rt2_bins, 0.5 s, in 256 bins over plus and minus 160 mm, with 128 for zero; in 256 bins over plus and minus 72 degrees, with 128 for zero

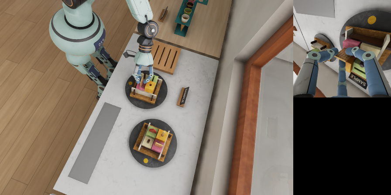R 429 -248 952, 12 -57 -81, 47 76 -46, 22, tips 0 -19 147, 16 9 146, -17 10 147. Base. Camera 556 -676 1734, -8 40 -91, 94 34 7

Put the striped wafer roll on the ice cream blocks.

0 125 140 162 132 129 119 216 128 128 128 128 128 128 128 128 128 128 128 128
